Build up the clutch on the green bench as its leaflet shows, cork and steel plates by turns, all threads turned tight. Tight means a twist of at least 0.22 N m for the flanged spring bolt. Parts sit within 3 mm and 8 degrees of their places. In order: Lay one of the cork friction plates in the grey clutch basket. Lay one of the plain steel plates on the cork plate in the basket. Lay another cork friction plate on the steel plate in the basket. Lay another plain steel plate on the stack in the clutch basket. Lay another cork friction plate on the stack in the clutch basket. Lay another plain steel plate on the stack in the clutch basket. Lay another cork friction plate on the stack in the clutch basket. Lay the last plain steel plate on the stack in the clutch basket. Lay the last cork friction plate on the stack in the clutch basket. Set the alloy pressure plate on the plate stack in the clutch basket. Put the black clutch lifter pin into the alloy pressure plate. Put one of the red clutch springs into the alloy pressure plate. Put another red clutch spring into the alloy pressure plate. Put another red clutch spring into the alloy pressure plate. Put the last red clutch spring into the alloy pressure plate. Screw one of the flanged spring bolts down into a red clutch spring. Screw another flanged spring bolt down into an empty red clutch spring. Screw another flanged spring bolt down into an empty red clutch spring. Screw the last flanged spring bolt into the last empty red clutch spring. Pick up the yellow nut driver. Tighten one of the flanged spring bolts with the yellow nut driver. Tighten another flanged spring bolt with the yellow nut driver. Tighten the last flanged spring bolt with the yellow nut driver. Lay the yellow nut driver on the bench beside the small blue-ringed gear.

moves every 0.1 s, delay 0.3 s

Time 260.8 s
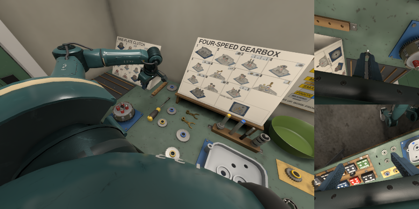C546 R611537178501600500428500569110e584499246 L477595372468593519450500414009e423539337 E544546

L460496457499467500500
L460498457499468500500e466500466
Re501502499 L467503464499473501500e472502469
L477509474499481501500e481501477
L488509486499490500500e490499488
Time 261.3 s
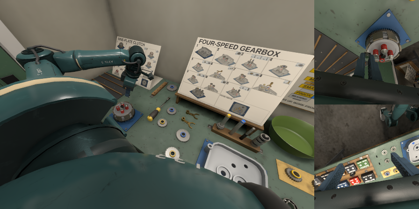C546 R611537178501600500428500569110e584499246 L457591350463593498506501400009e405538323 E544546

L495505495500496500500e496500494
hold
hold
L499504500
L498509499
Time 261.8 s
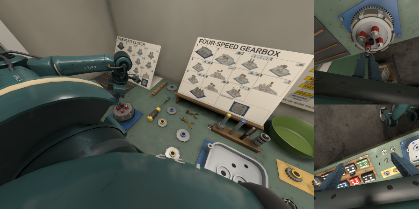C546 R611537178501600500428500569110e584499246 L448594341464593489530500405009e400538316 E544546

L498511499
L500509499
L500505500
L500502500
hold
